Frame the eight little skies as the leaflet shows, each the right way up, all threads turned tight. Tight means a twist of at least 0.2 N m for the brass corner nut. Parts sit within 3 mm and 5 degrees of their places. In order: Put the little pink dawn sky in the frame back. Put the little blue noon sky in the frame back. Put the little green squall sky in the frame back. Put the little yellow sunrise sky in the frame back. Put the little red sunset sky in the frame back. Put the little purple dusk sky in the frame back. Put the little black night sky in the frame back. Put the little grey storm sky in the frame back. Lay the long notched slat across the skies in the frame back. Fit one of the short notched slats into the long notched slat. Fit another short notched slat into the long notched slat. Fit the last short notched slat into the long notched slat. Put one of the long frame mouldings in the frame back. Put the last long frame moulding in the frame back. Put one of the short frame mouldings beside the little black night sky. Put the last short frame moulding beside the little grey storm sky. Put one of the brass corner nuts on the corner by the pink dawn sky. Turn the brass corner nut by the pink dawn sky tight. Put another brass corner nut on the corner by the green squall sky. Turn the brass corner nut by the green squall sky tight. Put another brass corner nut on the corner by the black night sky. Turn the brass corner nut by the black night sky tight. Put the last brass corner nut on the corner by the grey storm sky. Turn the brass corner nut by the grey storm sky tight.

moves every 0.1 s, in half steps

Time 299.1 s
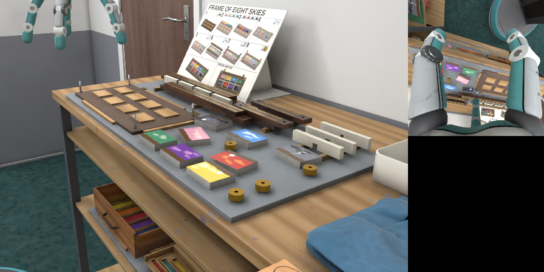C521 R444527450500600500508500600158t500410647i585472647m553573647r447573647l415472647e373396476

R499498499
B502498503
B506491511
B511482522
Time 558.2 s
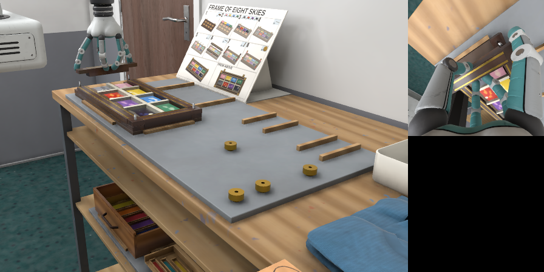C521 R424569584500600500557499418028t500476646i589471645m513517646r487517646l411471645e411439508

R490526505501502501500
R496516499
R498506496
hold
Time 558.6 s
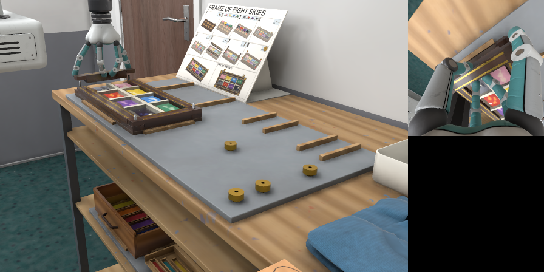C521 R423573585500600500556500417028t500476646i589471645m513517646r487517646l411471645e411442510

hold
Rm499489495r501490496
hold
hold
R500496497
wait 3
R500498494501502501500
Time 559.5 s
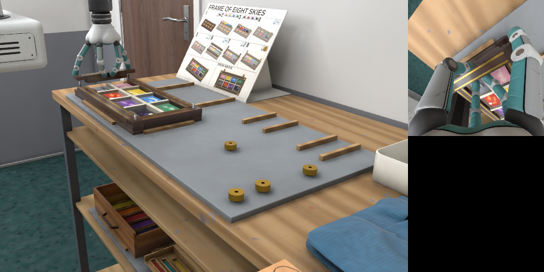C521 R423573585500600500556500417028t500476646i589471645m513517646r487517646l411471645e411442510

R497500492502504504500
R498502493
R498504496
R499508499
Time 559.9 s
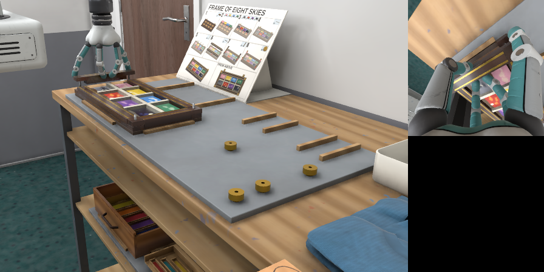C521 R423574584498600501554502416028t500476646i589471645m513517646r487517646l411471645e411442510

R499508499
R500508497
R498506496m500489496
R500504497
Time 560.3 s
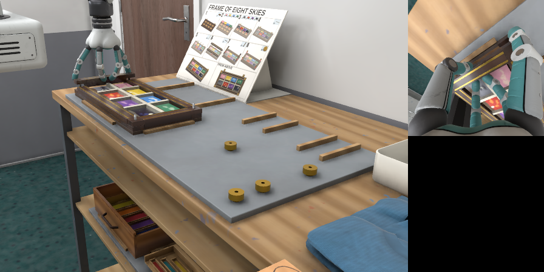C521 R423576584498600501554502416028t500476646i589471645m513517646r487517646l411471645e411443511

R500502497
hold
hold
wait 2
R497498497503500500500
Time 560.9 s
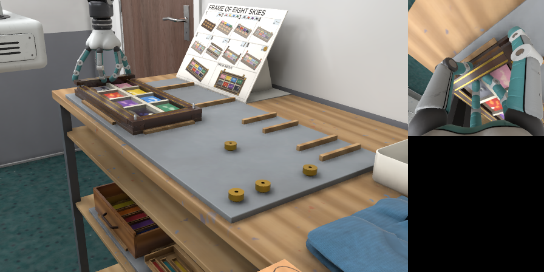C521 R423577584498600501554502416028t500476646i589471645m513517646r487517646l411471645e412444511

hold
R497500497
hold
R500500497
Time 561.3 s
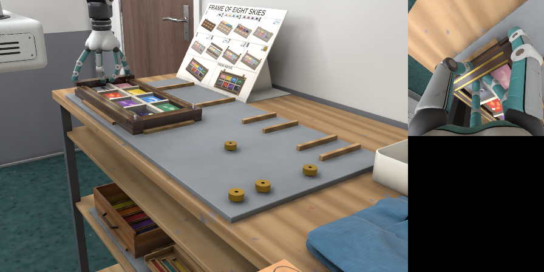C521 R422578584498600502554503416028t500476646i589471645m513517646r487517646l411471645e411443511

hold
Rt500515492r500490496
R500500497
hold
R499498499
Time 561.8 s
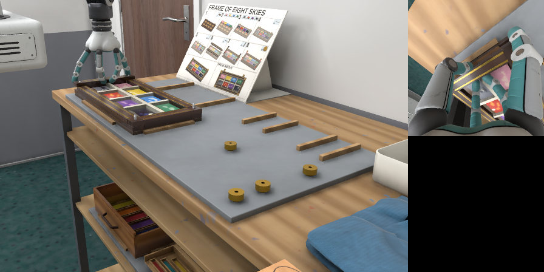C521 R422578584498600502554503416028t500476646i589471645m513517646r487517646l411471645e411444511

R499498499
hold
R498498496
R498500496
R500502497
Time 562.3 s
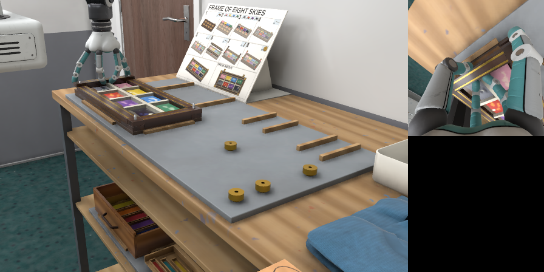C521 R422579584498600502554503416028t500477646i589471645m513517646r487517646l411471645e411444511

R500502497
R500502497
hold
R500500497
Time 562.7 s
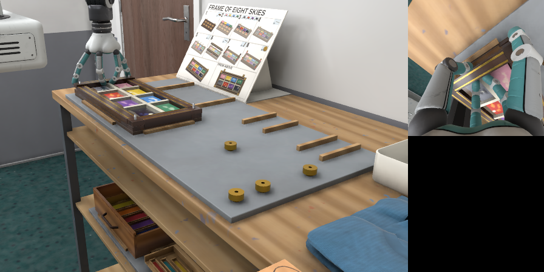C521 R422579584498600502554503416028t500477646i589471645m513517646r487517646l411471645e411444511

hold
hold
Rt500514493m498492497r501493497
Rt500506498m500496499r500496499
Rt500499500m501500500r499500500
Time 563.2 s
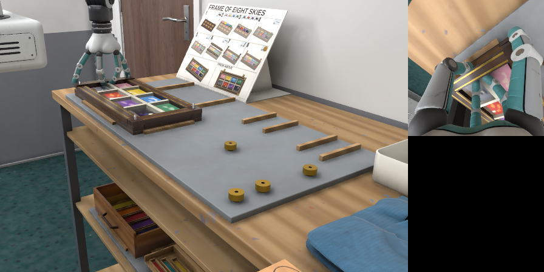C521 R422580584498600502554503416029t500476646i589471645m513518647r487518646l411471645e412445512

hold
Rm501501500r499501500
Rt500500499
Rt500499500m502502500r498502500
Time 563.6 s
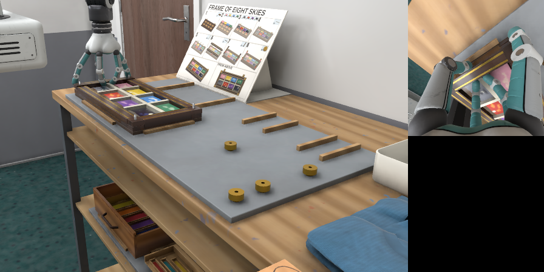C521 R422580584498600502554503416032t500474647i589471645m514519647r486519646l411471645e412445512

Rt500497499m503503499r498503499
Rt500497500r498502500
Rt500499500i511496494m502503500r498502500l489496494
Ri516495491r499502501l485495491
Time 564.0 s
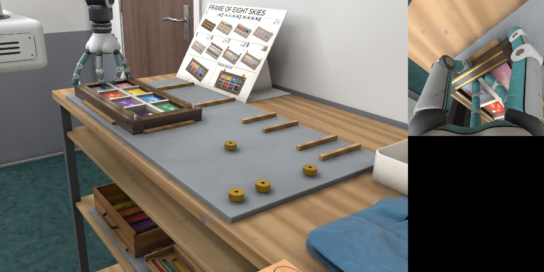C521 R422580584498600502554503416038t500472646i590471644m516521646r484521646l410471645e412445512

Ri514495492l485495491
R500496497t500499500i512496491l487496491
R500494497t500499500i510497492m500501500r499501500l489497492
R500490497l493498494
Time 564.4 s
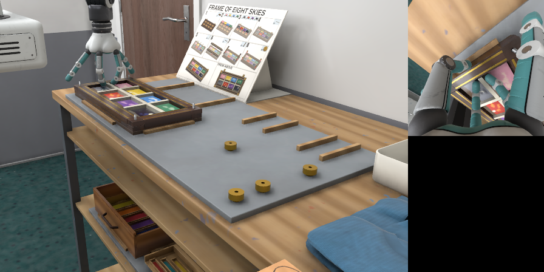C521 R422579584498600502554503416040t500471647i607465634m517522646r484523647l392465633e412444511

R500488497i505498496l496498496
R500486497i502499498l497499497
R499488499
Rl497499497
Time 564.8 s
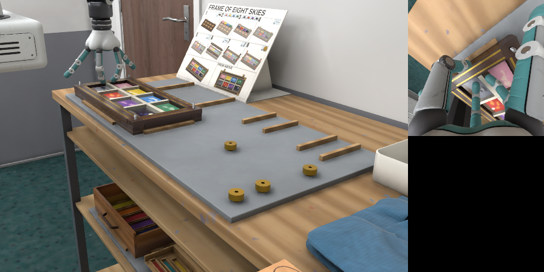C521 R422577584498600502554503416041t500471647i611464631m517523646r483523646l390464632e411443511

Ri502499498l497499497
hold
hold
R500486497i501500499
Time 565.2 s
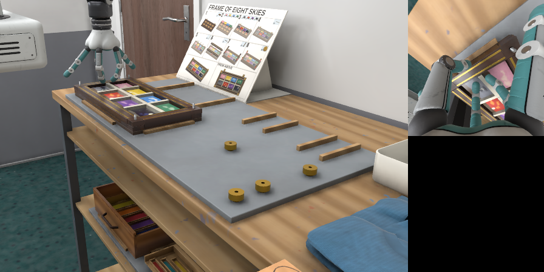C521 R422577584498600502554503416041t500471647i613463629m517523646r483523646l389464631e411443511

R500470497
R500466497
R498472496i502500498
R498482496
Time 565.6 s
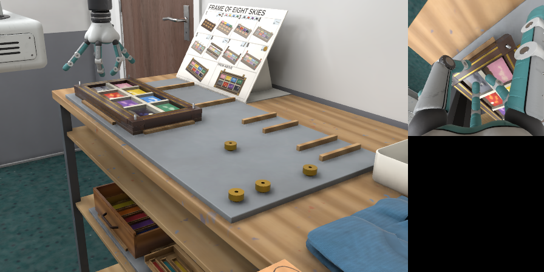C521 R422571584498600502554503416041t500471647i611464631m517523646r483523646l389464631e411440508

Ri503499497
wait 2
Rt500499501i502499498m501501501r499501501
Rt500488504i497501503m507510504r493510504l503501502
Rt500470506i487504510m519527506r481527506l512504509
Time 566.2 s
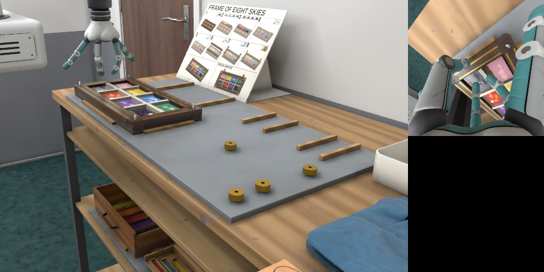C521 R422571584498600502554503416053t500465649i611464631m520528649r480528649l391465633e411439508

Rt500450502i478507515m530541502r470541502l521507513
Rt500452496i477507513m529541496r471540496l520506511
Rt500468494i484505508r480527494
Rt500484495
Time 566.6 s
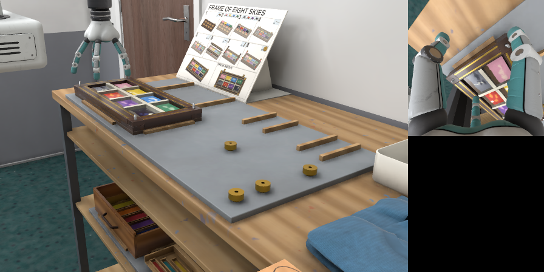C521 R422571584498600502554503416157t500414648i587471646m550570648r449570648l413472646e411439508

Rm504505498
hold
Rt500499500
R501496496t500508500i497501500m499498500r501499500l503501500
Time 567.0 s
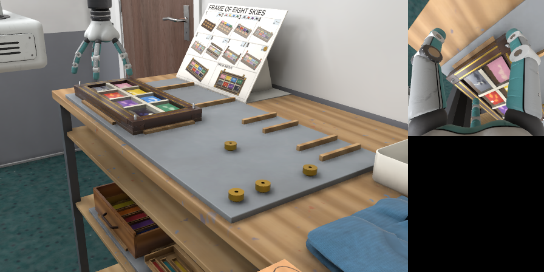C521 R422571584498600502554503416158t500409646i586472646m553573647r447572647l414472646e411439508

R507494490t500512500i494502500m496495500r503496500l506502500
R516492477500502500500t500512500i491503500m495492500r505493500l509503500
R535492453500504500500t500509500i490503500m494492500r506492500l510503500
R553496427500504500500t500506500i490503500m494491499r506492499l510503500
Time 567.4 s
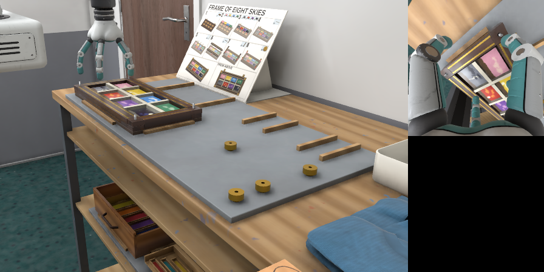C521 R428570577498600502553503415141t500424647i575475647m547564647r453564647l425475647e413436505

R568498408501504499500t500505500i490503500m494492499r506492499l510503500
R578498397t500504500i490504500m494492500r506492500l510504500
R580498395499498499500t500505500i489504500m494492500r506492500l511504500
R580498395499494499500t500506500i489504500m493491500r507491500l511504500
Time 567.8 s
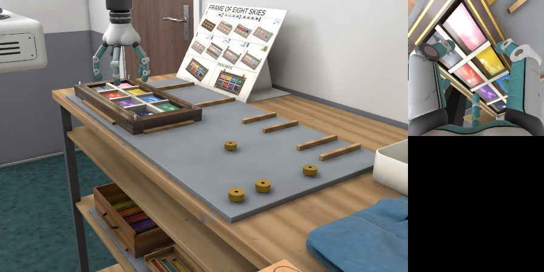C521 R444570556498600502553502415120t500430647i563480647m539554647r460555647l437480647e420429496

R579498393499492499500t500507500i489503500m493490500r507491500l511504500
R579498393499490499500t500507500i489503500m493490500r507491500l511503500
R580498395499490499500t500508500i489504500m493491500r507491500l511504500
R580498395499492499500t500508500i489504500m493491500r507490500l511504500
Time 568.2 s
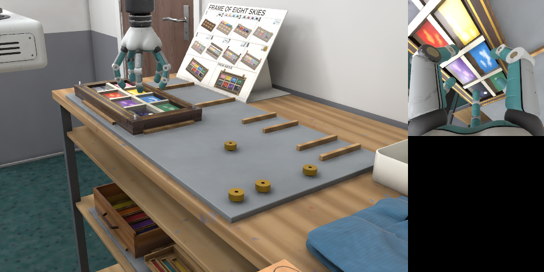C521 R462570533499600502559502419097t500439647i550484647m531543647r469544647l450484647e429423485

R579498393499494499500t500509500i489504500m493490500r507490500l511504500
R579498393499494499500t500509500i488504500m493490500r507490500l512504500
R580498395t500510500i488504500m493490500r507490500l512503500
R580498395499496499500t500510500i488504500m493490500r507490500l512503500
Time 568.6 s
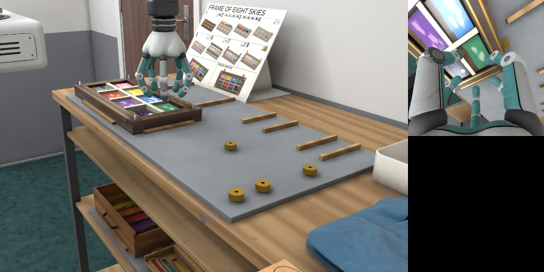C521 R479570510499600502562502421071t500450647i537488647m523532647r477533647l463488647e438421474

R580498395499496499500t500511500i489504500m493490500r507490500l512503500
R580498395t500511500i489504500m493490500r507490500l512504500
R580498395t500511500i494502500m497496500r503495500l506502500
R582500393497502497500t500511500i495501500m497496500r503495500l505502500
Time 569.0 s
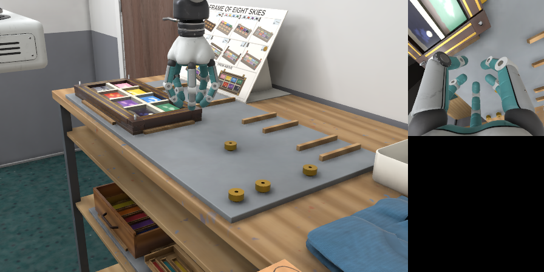C521 R496570487499600501563502422047t500463647i526492647m517523647r483523647l474491647e446421463

R582508393497506497500t500511500r502497500
R579520399499510499500t500502499i496501499m498497499r503497499l504502499
R571536410499512499500t500504498i491503496m494492496r506492496l509503496
R555544428499512499500t500502500i499500500m499499500r501499500l500500499
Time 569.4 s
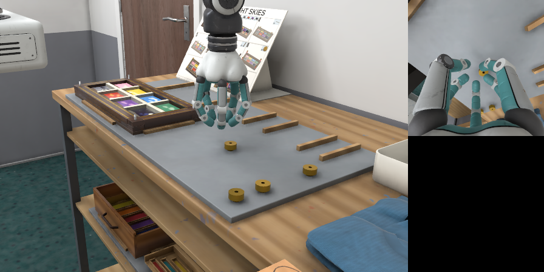C521 R512575467499600501557501418034t500470646i521493645m513518645r487518645l480494645e456427453

R533536455t500504501
R517520478499504499500t500503501i504499502
R504508493t500502499i498501499m499498499r501498499l502500500
Rt500502500i501500500m501501500r499501500l499500501
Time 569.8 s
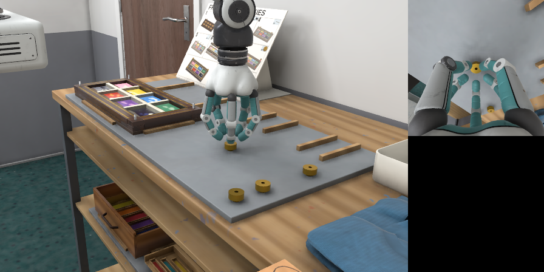C521 R515580462500600500555500416032t500474646i522493646m514519646r486519646l478493646e462431451

hold
R500498500
hold
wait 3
R497498500
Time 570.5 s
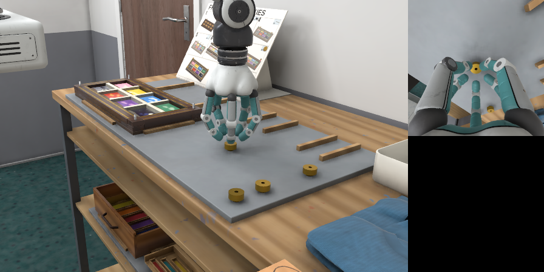C521 R516580462500600500555500416034t500475647i523492646m515520646r485520646l476493647e462431451

hold
hold
R500500500
R499502501
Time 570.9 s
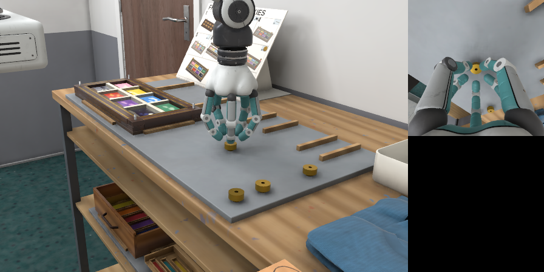C521 R516580463500600500555500416034t500475647i523492646m515520646r485520646l476493647e462431451

R499506501
R499510501
R500510500
R500510500
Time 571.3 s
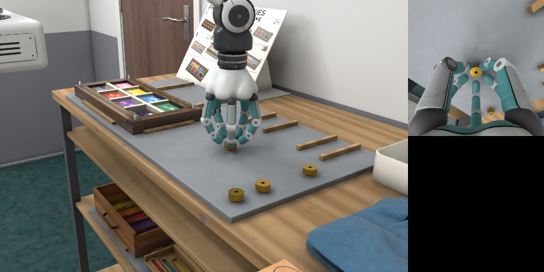C521 R516582463500600500555500416034t500475647i523492646m515520646r485520646l476493647e463433451

R499510499
R499510499
R499510499
R499510499
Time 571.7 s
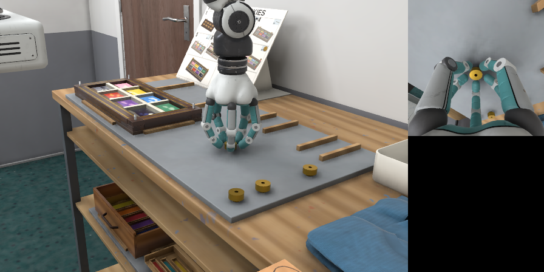C521 R516585463500600500555500416034t500475647i523492646m515520646r485520646l476493647e465434452

R499508499
hold
hold
Rt500503500i498501500m499499500r501498500l502500500
Rt500505500i496501500m497497500r503496500l505501500
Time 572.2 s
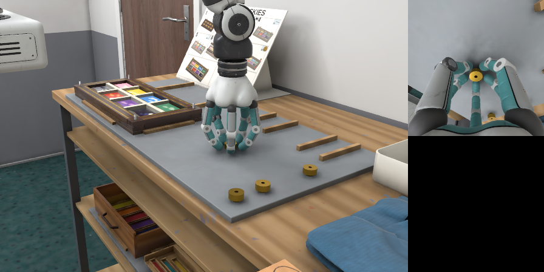C521 R516586463500600500555500416033t500476647i523493647m515520646r486520647l477493647e465435452

Rt500505500i495501500
Rt500505500i495501500m497496500r503496500l505502500
Rt500505500i495502500m498496500r503496500l505502500
Ri495502500m498496500r502498500l505502500
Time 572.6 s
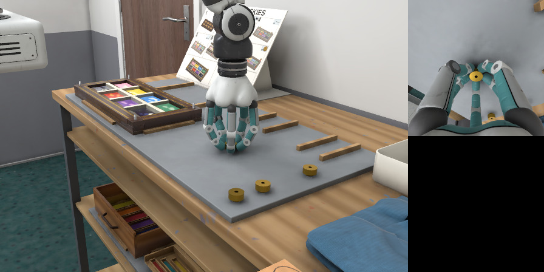C521 R516586463500600500555500416024t500481647i518494647m512517647r488516647l482494647e465435452

Rt500502499i499501499m499499499r501498499l502501499
Rt500505497i494502496m496494496r504494496l506502496
Rt500509495i489503493m493490493r507489493l511503493
Rt500511494i486504492m491488492r509487492l514504492
hold
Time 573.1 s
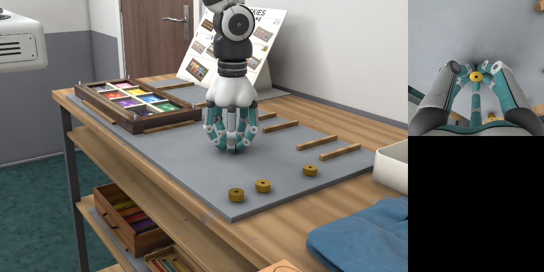C521 R516586463500600500555500416022t500482647i517494646m511516646r489515646l483494646e465435452

Rl512505493
hold
hold
R496490502500494500500
R492478509500484500500
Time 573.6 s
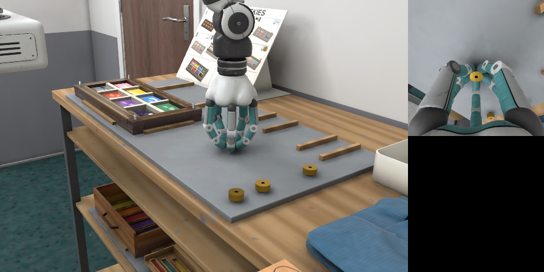C521 R515584463500600500558500418022t500482646i517495646m511516646r489515646l483494646e465435452

R483454528500462500500
R472436545500440500500
R462434565500418500500
R451448580500402500500
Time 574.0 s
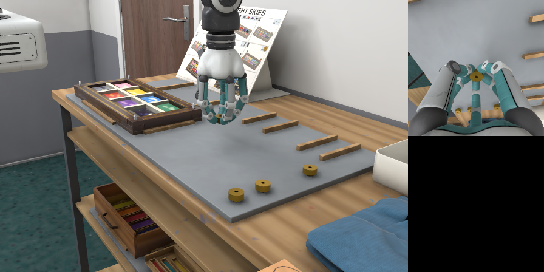C521 R509572475500600500590500456022t500482646i517495646m511516646r489515646l483494646e456426456

R446470589500394500500
R446488592500394500500
R446498592501394501500m493488493l512506493
R447498590501392501500
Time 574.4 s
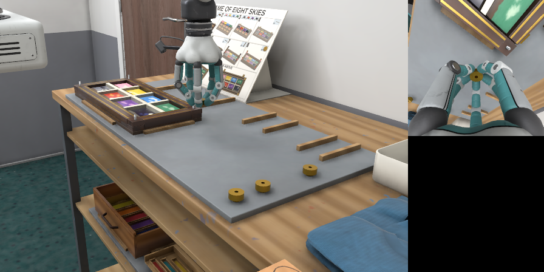C521 R497570495500600500594500534022t500482646i517495646m511516646r489515646l483494646e448423465

R446498589501392501500
R445498590500392500500
R446498592500394500500
R447498590501394501500
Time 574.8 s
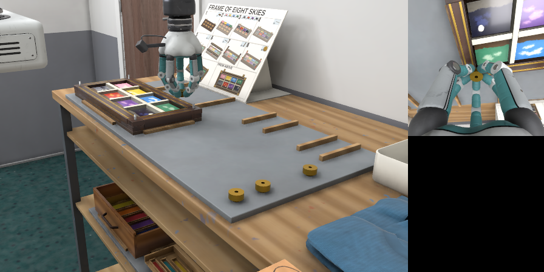C521 R486570516501600499540500591022t500482646i517494646m512516646r489515646l483495646e442424475

R446498589501394501500
R446498589501394501500
R447498590501396501500
R447498590501396501500
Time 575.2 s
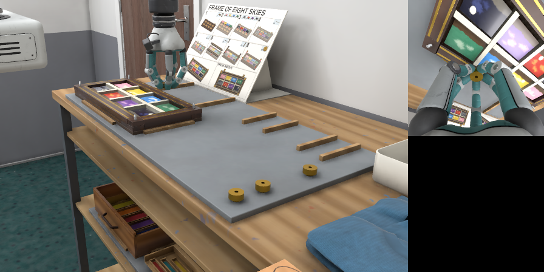C521 R474570536500600500463500593022t500482646i517494646m512516646r489515646l483495646e436427484

R446498589500398500500
R446498589500398500500
R447498590501398501500
R447498590501400501500
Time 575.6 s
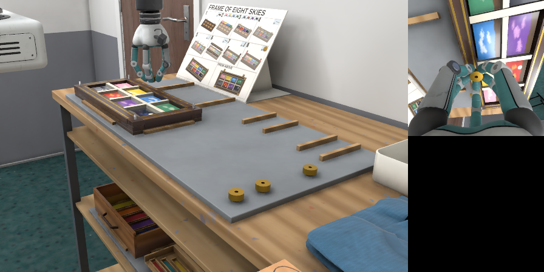C521 R463570556500600499409500542022t500482646i517494646m512516646r489515646l483495646e431431494

R446498589501402501500
R446498589501402501500
R447498590501402501500
R447498590501402501500
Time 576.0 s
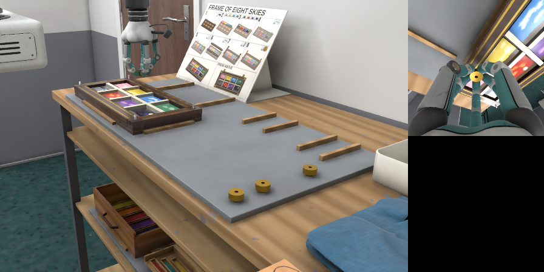C521 R451570576500600499405500470022t500482646i517494646m512516646r489515646l483495646e425439504

R447496587503404500500
R448498583503408500500
R458500570500420500500
R468504552500434500500
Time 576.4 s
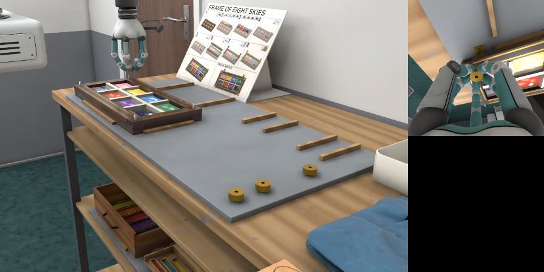C521 R441571594500600499442499419022t500482646i517494646m512516646r489515646l483495646e420448512

R480508531501456501500
R489512512501478501500
R497506503503492500500
hold
